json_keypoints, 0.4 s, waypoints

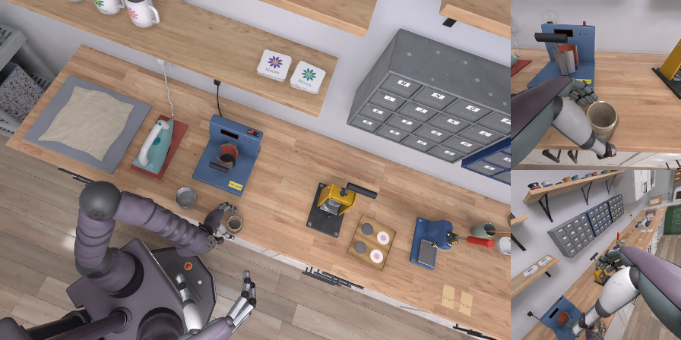R 351 -117 656, 53 63 -57, 77 -64 1, 114, tips 15 -24 137, 21 109 141, 4 109 141, -13 110 136, -28 111 118. L 517 10 71, 44 -41 -80, -68 -74 0, 93, tips 15 12 140, 21 -96 140, 4 -96 140, -13 -97 136, -27 -100 121. Camera 380 -127 1302, 28 20 -94, 76 -64 9
{"right": {"points": [287.7, -192.4, 724.2, 299.2, -74.1, 655.1, 402.8, -159.4, 656.7], "thumb": [15.1, -24.4, 137.4], "index": [21.1, 109.2, 140.6], "middle": [3.9, 109.5, 140.5], "ring": [-12.6, 110.0, 135.9], "little": [-28.1, 111.1, 118.2]}, "left": {"points": [463.5, 59.1, 166.9, 478.7, -31.5, 71.3, 555.1, 51.6, 71.3], "thumb": [14.6, 12.2, 139.6], "index": [20.9, -95.6, 140.3], "middle": [4.1, -95.9, 140.5], "ring": [-12.6, -96.5, 136.0], "little": [-27.4, -99.6, 120.8]}}

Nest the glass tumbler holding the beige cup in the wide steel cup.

{"right": {"points": [287.6, -192.4, 724.2, 299.1, -74.2, 655.1, 402.8, -159.4, 656.8]}, "left": {"points": [461.9, 54.6, 166.8, 481.8, -35.0, 71.0, 553.7, 52.3, 71.0], "thumb": [14.6, 12.3, 139.6], "index": [21.5, -96.1, 140.4], "middle": [4.1, -96.4, 140.5], "ring": [-12.5, -96.4, 135.9], "little": [-27.4, -98.8, 120.9]}}
